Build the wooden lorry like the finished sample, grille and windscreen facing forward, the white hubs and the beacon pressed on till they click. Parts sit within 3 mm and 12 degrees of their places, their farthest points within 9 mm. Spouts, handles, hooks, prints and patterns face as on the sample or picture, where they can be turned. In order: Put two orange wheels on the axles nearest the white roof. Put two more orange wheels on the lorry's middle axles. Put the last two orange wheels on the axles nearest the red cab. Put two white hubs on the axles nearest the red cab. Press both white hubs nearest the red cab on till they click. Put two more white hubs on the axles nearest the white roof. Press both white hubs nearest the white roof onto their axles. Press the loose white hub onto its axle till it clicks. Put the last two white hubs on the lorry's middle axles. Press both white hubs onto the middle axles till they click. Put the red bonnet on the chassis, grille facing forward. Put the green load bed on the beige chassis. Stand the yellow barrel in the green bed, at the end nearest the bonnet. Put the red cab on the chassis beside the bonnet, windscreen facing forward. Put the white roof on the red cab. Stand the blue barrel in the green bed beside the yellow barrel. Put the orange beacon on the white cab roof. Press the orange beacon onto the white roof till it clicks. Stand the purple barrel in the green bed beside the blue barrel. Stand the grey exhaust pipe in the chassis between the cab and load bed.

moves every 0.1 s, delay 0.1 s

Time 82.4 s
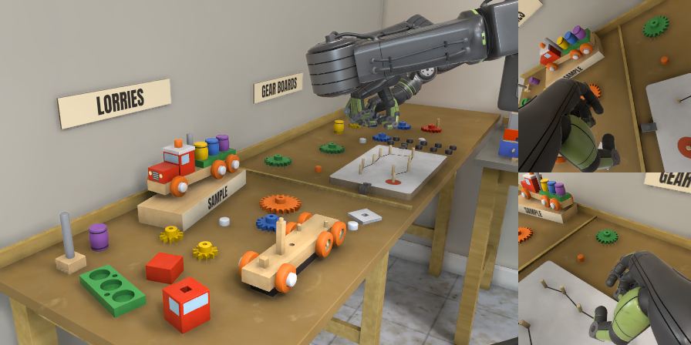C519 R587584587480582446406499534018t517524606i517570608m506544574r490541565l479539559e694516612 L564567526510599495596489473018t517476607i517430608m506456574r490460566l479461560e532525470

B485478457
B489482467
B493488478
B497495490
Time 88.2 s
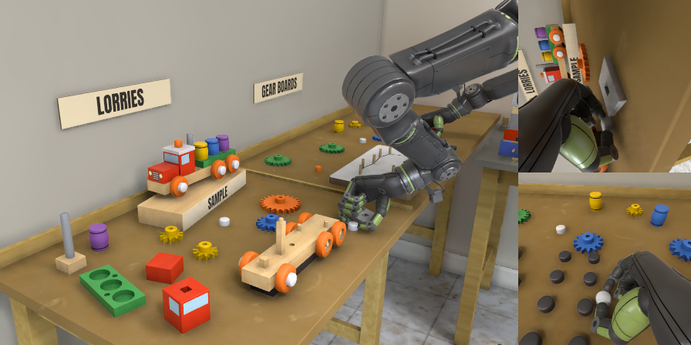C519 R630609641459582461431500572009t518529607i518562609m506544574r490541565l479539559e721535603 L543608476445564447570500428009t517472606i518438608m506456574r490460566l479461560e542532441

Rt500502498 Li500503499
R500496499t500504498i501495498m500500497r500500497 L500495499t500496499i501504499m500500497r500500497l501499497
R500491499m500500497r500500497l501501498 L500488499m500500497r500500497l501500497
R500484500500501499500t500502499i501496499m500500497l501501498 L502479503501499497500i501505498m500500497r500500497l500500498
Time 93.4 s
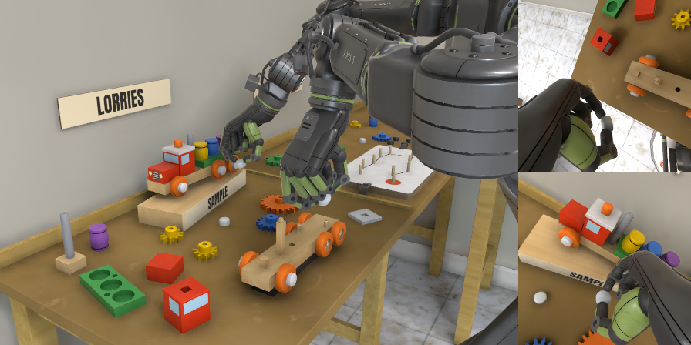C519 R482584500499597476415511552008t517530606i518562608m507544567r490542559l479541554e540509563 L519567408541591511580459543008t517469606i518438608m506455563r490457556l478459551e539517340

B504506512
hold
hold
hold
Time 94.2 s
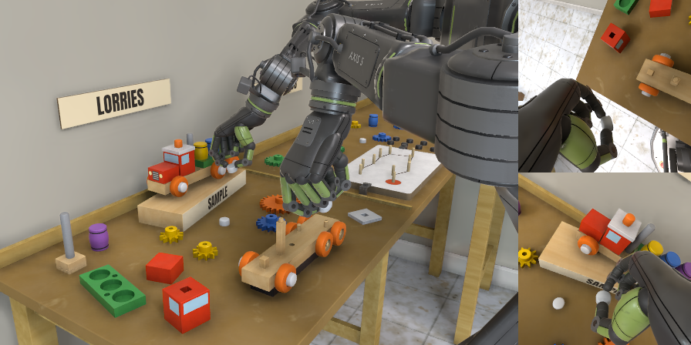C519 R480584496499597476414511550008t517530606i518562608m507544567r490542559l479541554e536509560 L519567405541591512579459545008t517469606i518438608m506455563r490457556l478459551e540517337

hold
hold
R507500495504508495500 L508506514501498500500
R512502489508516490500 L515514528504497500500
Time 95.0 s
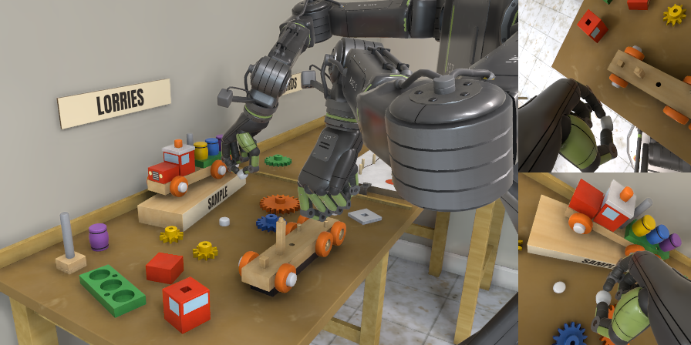C519 R488586490518598487441521578008t517530607i518562608m506544568r490542560l479541555e525510543 L528577424538588529573452549008t517469606i518438608m506455563r490457556l478459551e534528347

R517503486504520483500t500501499i501496498m500500499r500500499l500500499e487507469 L519519532515484501500
R517504486503520482500i501496498m500500501e491512474 L517518529515483501500
R517506487501520482500r500500501l500500501e493514477 L515517526515483502500
R517507487499520482500 L513516523514482502500
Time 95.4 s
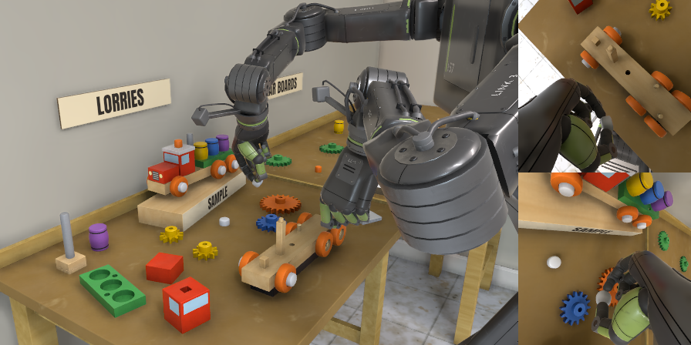C519 R496588483539591483474529592008t517530607i518562608m506544568r490542559l478541554e521515531 L535585438525579556561442554008t517469606i518438608m506455563r490457556l478459551e537540350

R517506488496519482500 L512515521514482502500
R518508489495519482500e499510491 L512515519514482503500
R518509488493520483500e500510495 L511515518513482503500e532537505
R518510488491519484500t500502499 L510515517513481503500e542543507
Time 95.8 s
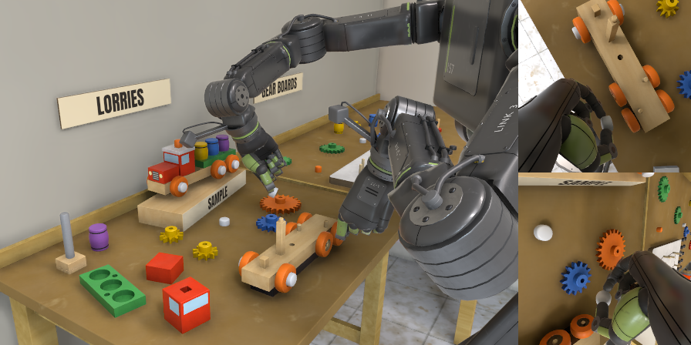C519 R503591477552578466507536593008t517530607i518562608m506544568r490542560l478541555e520519528 L538591446507567574550434556008t517469606i518438608m506455563r490457556l478459551e543549351

R519512490489519484500i501495498m500500499r499500499 L508516515513481504500e548540507
R519515491489519485500l501500499 L506517514512482504500e549535508
R516519492490515489500 L501519511509485503500e543526508
R513522493491511493500 L497519507506489502500e533517507
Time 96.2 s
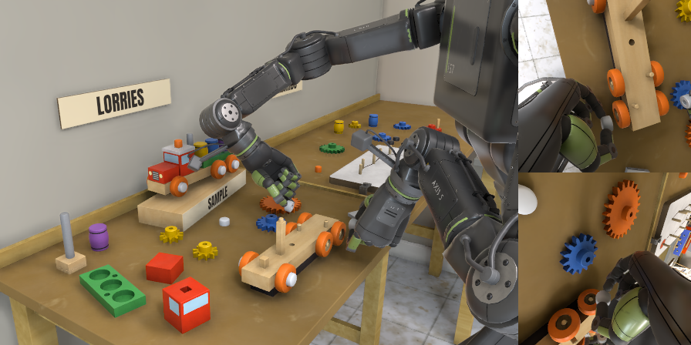C519 R512597471554556438543545578008t517530607i518561608m506544567r490542559l479541554e525531531 L540599454481551584537425555008t517469606i518438608m506455563r490457556l478459551e567569356

R507514496495506497500 L497512503e518508504
R503504499 L500503501501498501500e506502501
R500499500500500500500 Le501500500
L501499500
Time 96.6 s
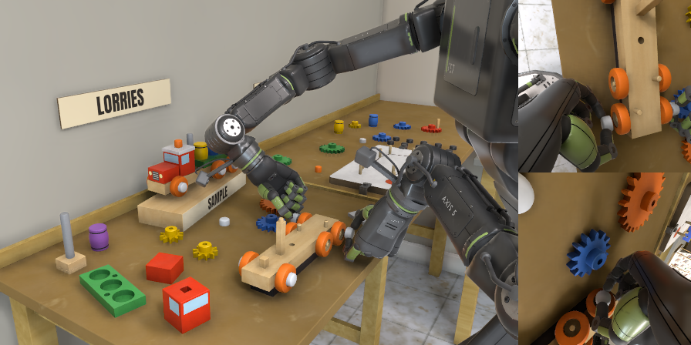C519 R513601470553551432549547574008t517530607i518561608m506544567r490541559l479541554e526534532 L539602455476549584535424554008t517469606i518438608m506455563r490457556l478459551e572571357

hold
hold
hold
R502501500 L499502501499501500500
R503503499499501499500 L497504502499502499500e502502503
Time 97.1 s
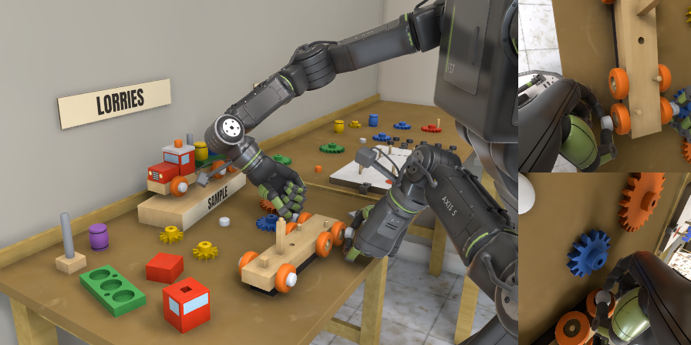C519 R513601470553552432549547574008t517530607i518561608m506544567r490541559l479541554e526534532 L538602455476549584535424555008t517469606i518438608m506455563r490457556l478459551e571571357

R504502498 L496502503e505504505
R504500497 L496500503e505504505
R504499498 L497499503e505504505
R504499499 L498499503e506504505
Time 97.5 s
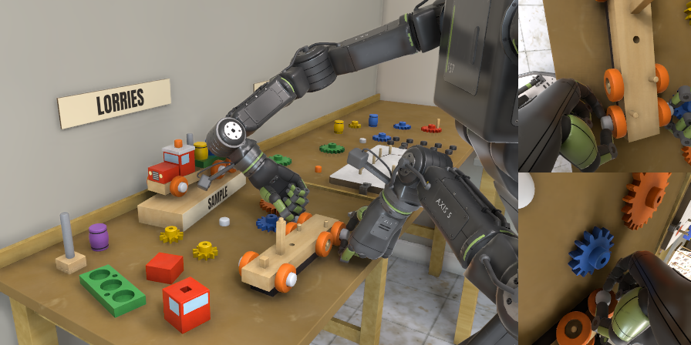C519 R515602469553550431550547573008t517530607i518561608m506544567r490541559l479541554e526535532 L536603456478550584535424555008t517469606i518438608m506455563r490457556l478459551e574573359

R504499499 L498499502e506504505
R504499498 L497499502e505504504
Rt500501498i500497498
Rl500500501
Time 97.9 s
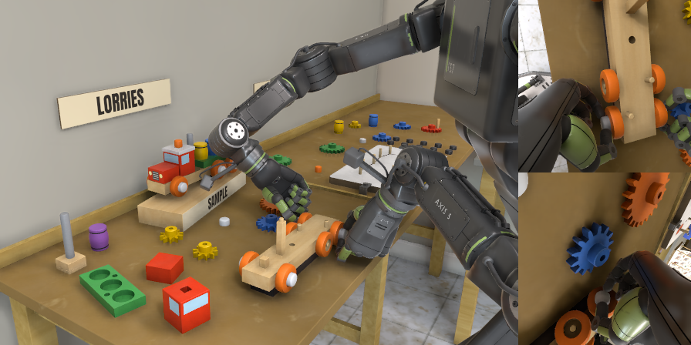C519 R516602468552551432550547573008t517530607i518561608m506544567r490541559l479541554e527535532 L536603457478550584535424555008t516469606i518438608m506455563r490457556l478459551e576574360

Rt499502498i500496498
hold
R502499499t500502499i501497499l500500499 Lt500498498i500504499
Rt500501500i500499500l500500499 Lt500499500i500501500
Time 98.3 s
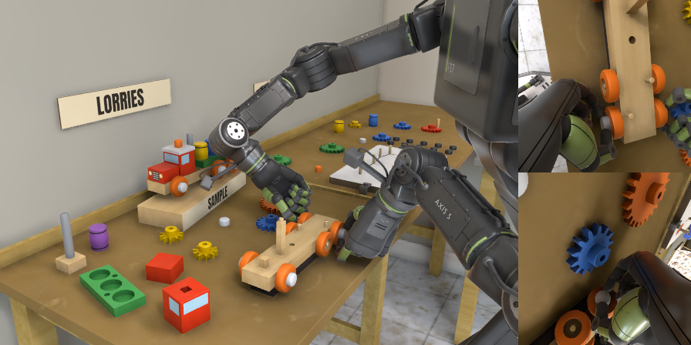C519 R516602468552551432550547573008t517530607i518561608m506544567r490542559l478541554e527535532 L535603457478550584535424555007t516469606i518438608m506455563r490457556l478459551e576574360

Rt500499500i500501500l501500500 Lt500501500i500499500
Rt499496500i499503500 Lt500504500i500497500
Rt499494501i499505500 Lt500506501i500495500
Rt500496500 Lt500504500
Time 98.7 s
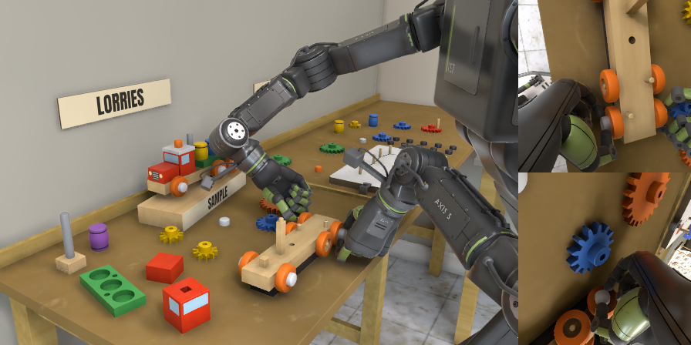C519 R516602468553550431550547573013t517526607i518564608m506544567r490542559l478541554e527535532 L535603457478550584535424555013t516473606i518435608m506455563r490457556l478459551e576574361

Rt500499500i500504500m500500503r500500502l500500502
Rt500501499i500502500m500500504
R500499500r500500502 L502500500
R496500501 L507500499
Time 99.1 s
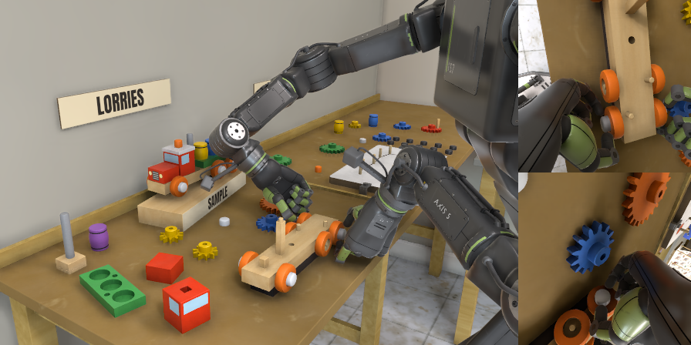C519 R516602468553550431550547573015t517526606i517568608m506544571r490542561l478541556e527535532 L535603457478550584535424555016t516474606i518432608m506455563r490457556l478459551e576574361

R492500502m500500501r500500502l501499502 L511500498501500501500e514501497
R492499500499502499500m500500502l501499503 L511497499501502502500e517502497
R493496497499503498500m500500503r500500502 L509494501502503503500i499499500e513501498
R494494494499504498500r500500502 L506491504503503504500m500501503r500501502l500501502e510501499
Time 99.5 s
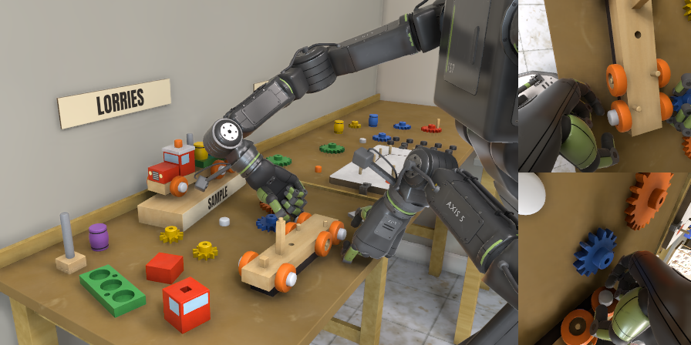C519 R513602468552549430552547571015t517526606i517568608m506544572r490541563l479540558e526535531 L539602457478548585538424553016t516474606i518432608m506455563r490457556l478459551e580575360

R494494492499505499500 L505491506503504504500m500501507r500503503l500501504e509501500
R498496494499504499500r500499501 L503493505502503503500m500502507r500501505l500501503e508502502
R501497496 L501496504t501500500m500500506r500501503l501501505e507502504
R504499497r500499501l500500501 L498498504m500500504r500500502e505503506
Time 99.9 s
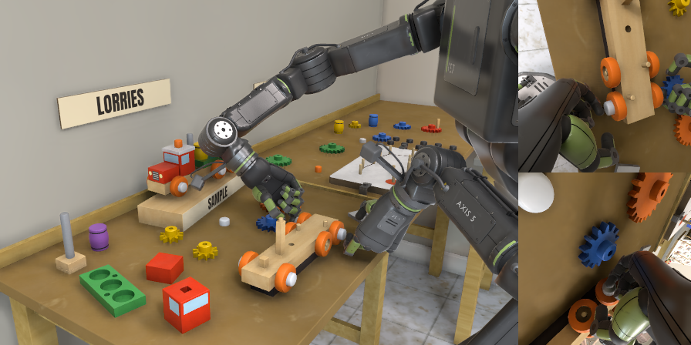C519 R511600465549547427557546568015t517526606i517568608m506544574r490541565l479539559e526536529 L540599459480544587544424548015t517474606i517432608m506457571r490459561l478460555e585576360

R506500496 L496500504m500500503r500500502l501501504e504504507
R508501495 L494501504m500500502r500500502l500500502e504505507
R510500493 L492500505r500500502e502505508
R511501492i498503503 L491499506r500500502e498504508
